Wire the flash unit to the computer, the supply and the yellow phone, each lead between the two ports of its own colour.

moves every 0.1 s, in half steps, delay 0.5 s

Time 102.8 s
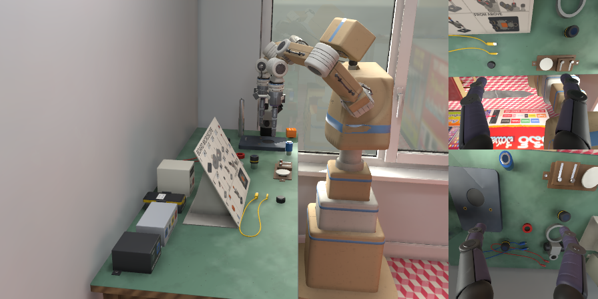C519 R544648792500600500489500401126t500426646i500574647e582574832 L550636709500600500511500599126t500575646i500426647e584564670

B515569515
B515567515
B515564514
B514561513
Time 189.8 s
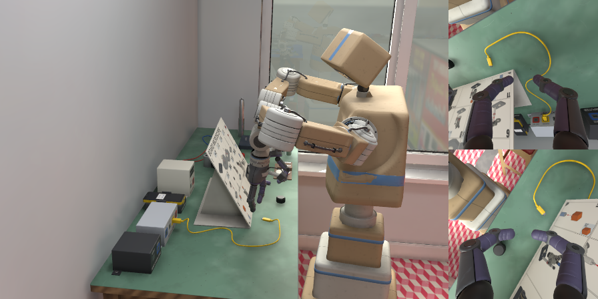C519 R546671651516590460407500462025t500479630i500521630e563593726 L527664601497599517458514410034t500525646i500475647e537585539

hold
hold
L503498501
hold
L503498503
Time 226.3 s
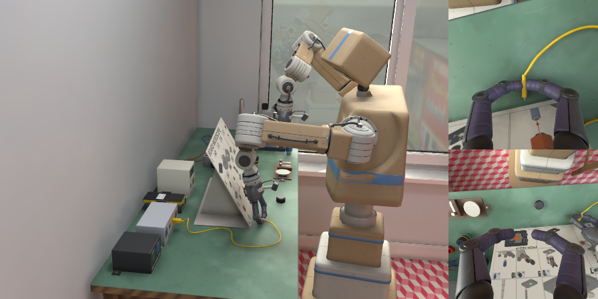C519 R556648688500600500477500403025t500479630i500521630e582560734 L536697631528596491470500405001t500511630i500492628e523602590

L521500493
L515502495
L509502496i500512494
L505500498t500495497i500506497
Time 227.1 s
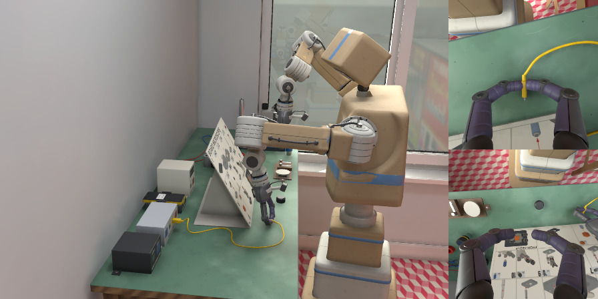C519 R556648688500600500477500403025t500479630i500521630e582560734 L543696628528596491470500405001t500511630i500492628e522603587

Lt500505500i500493501
hold
hold
Li500499501
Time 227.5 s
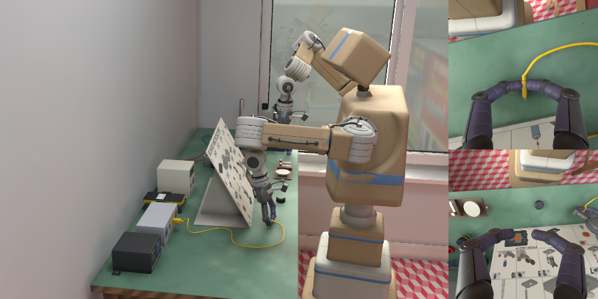C519 R556648688500600500477500403025t500479630i500521630e582560734 L544697628528596491470500405004t500512630i500492629e522603587

Lt500501501
Lt500500501
hold
Lt500499500i500501500
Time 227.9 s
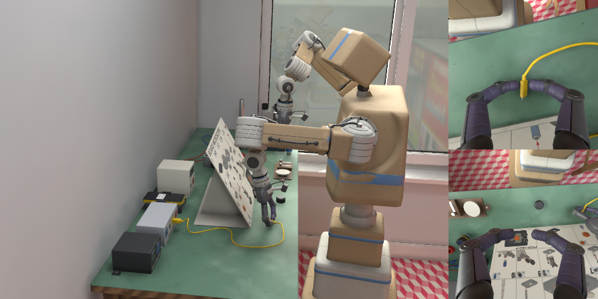C519 R556648688500600500477500403025t500479630i500521630e582560734 L544697628528596491470500405015t500517629i500485629e522603587

Lt500497499i500504498
Lt500494497i500508496
Lt500499500i500499500
Li500497502
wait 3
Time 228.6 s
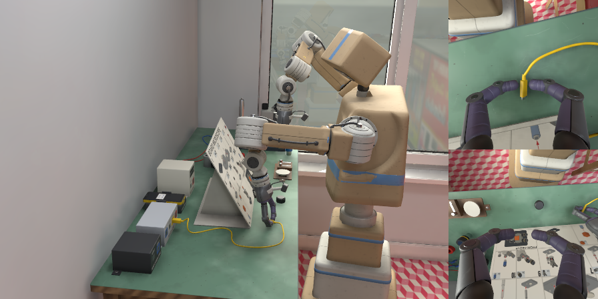C519 R556648688500600500477500403025t500479630i500521630e582560734 L544697628528596491470500405014t500517629i500486630e522603587

L500498500
L498498501
L495498502
L493498503
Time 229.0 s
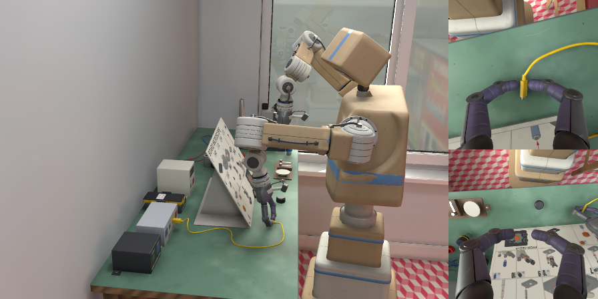C519 R556648688500600500477500403025t500479630i500521630e582560734 L544697628528596491470500405014t500516629i500485630e522603587

L491498504
L491498504
L493498503
Li500499501
L500498500
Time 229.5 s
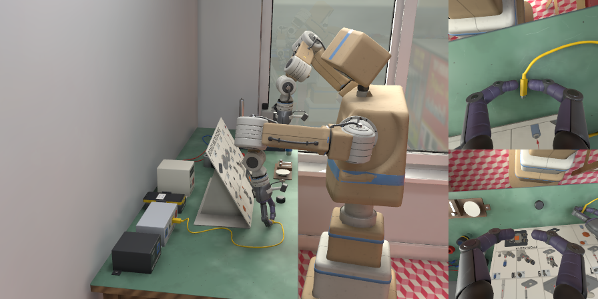C519 R556648688500600500477500403025t500479630i500521630e582560734 L543697628528596491470500405015t500516630i500484630e522603587

Lt500495500i500504500
Li500505500
hold
Lt500497500i500505500
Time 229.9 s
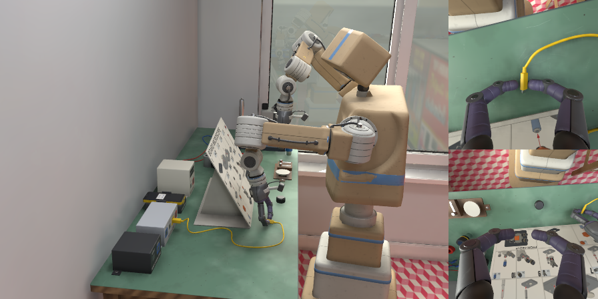C519 R556648688500600500477500403025t500479630i500521630e582560734 L541697629528596491470500405015t500516630i500484630e522603588

Lt500498498i500506497
Lt500490492i500517488
Lt500483486i500526478
Lt500483487i500524481
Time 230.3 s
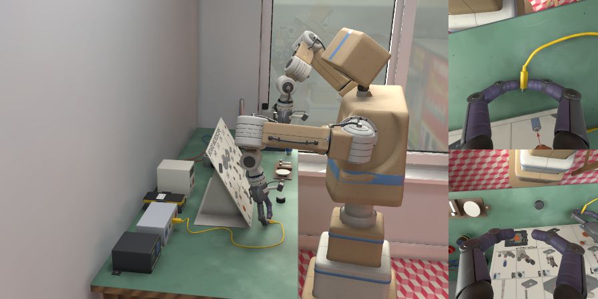C519 R556648688500600500477500403025t500479630i500521630e582560734 L541697629528596491470500405009t500513630i500487631e522603588

Lt500485490i500521486
Lt500488493i500516491
Lt500491495i500512494
hold
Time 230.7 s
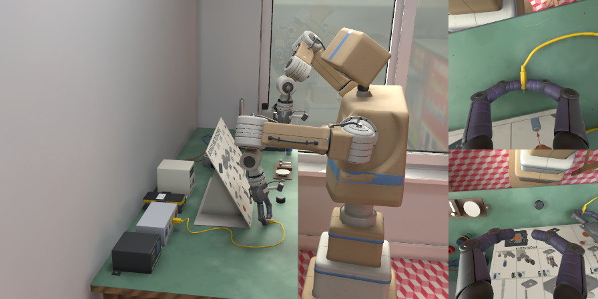C519 R556648688500600500477500403025t500479630i500521630e582560734 L541697629528596491470500405004t500511630i500490630e522603588

Lt500491494
hold
hold
hold
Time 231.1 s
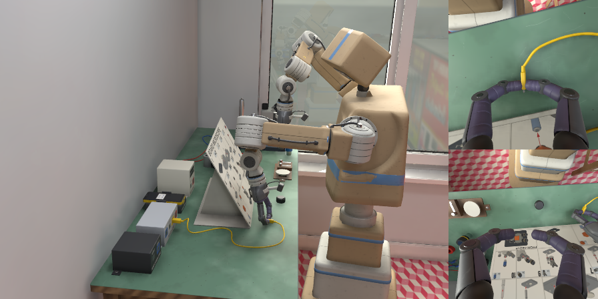C519 R556648688500600500477500403025t500479630i500521630e582560734 L541697629528596491470500405001t500510629i500492629e522603588

R498496495496500502500 L503492501
R490494491494500501500t500499500i500501500 L502486499
R480490485488498503500 L501476497
R472488475482498504500t500498500i500502500 L500468496
R462484469478498505500 L494460487
R455484463474498505500t500498500i500502500 L487454475502498499500
R452482460472498506500 L479450461507492497500
R452482460472498506500t500498500i500502500 L471450449512486497500
